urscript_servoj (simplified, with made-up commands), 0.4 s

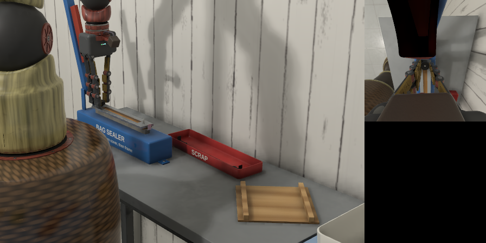R joints -50 19 35 89 0 38 -48, 393 434 109, 0 -1 -100, 99 15 0, 23. Torso joints 250. Camera -273 -989 576, 52 79 -33, 84 -55 0
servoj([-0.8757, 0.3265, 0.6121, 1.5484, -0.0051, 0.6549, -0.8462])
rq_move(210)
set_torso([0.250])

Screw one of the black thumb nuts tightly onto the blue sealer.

servoj([-0.8752, 0.3265, 0.6124, 1.5477, 0.0008, 0.6553, -0.2865])
rq_move(228)
